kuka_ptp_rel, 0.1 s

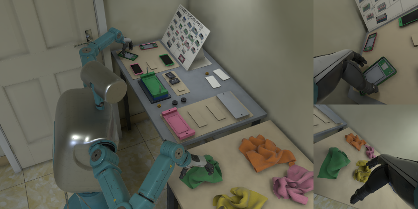R joints 140 84 -92 123 87 -86 39, 474 -370 194, 0 0 -100, 100 0 0, 96, tips 15 -12 123, 21 106 124, 4 106 125. L joints 108 97 -91 55 83 -54 10, 376 823 40, -1 1 -100, -65 -76 0, 77, tips 15 -1 124, 22 -92 126, 4 -93 125. Torso joints 156. Base. Camera 163 -1114 1318, 15 72 -68, 97 -23 -2

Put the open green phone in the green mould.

L: GRIP(63.7)
L: SET_index({index_x 0.0, index_y 4.0, index_z 0.0})
L: SET_middle({middle_x 0.0, middle_y 5.0, middle_z 0.0})
